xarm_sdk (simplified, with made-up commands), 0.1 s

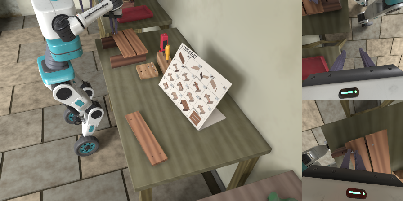R 415 92 122, -1 0 -100, 85 -53 0, 16. L 296 341 218, 0 0 -100, -100 9 0, 56. Base. Camera -66 -1475 998, 32 64 -70, 90 -44 0
right.set_servo_cartesian([415.3, 92.4, 121.6, -179.8, 0.3, 57.9])
right.set_gripper_position(109)
left.set_servo_cartesian([295.6, 340.8, 217.5, 179.8, -0.1, -95.0])
left.set_gripper_position(369)
base.move(0.0, 0.0, 0.0)

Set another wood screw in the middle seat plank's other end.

right.set_servo_cartesian([415.3, 92.4, 123.6, -179.9, 0.3, 57.9])
right.set_gripper_position(142)
left.set_servo_cartesian([295.5, 340.8, 217.5, 179.8, -0.1, -95.0])
base.move(0.1, 0.1, 0.0)
